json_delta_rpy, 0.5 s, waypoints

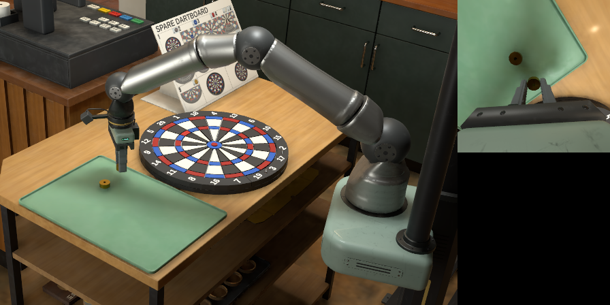R 698 34 49, 0 0 -100, 56 -83 0, 27. Base. Camera 75 1518 1029, 19 -84 -50, -96 -26 7

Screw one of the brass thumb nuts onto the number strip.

{"arm": {"position": {"x": -93.6, "y": -33.9, "z": 40.2}, "rotation": {"roll": 0.2, "pitch": 0.1, "yaw": 36.2}, "grip": 0.00}, "base": {"forward": -0.1, "left": -0.1, "turn_left": 0.0}}
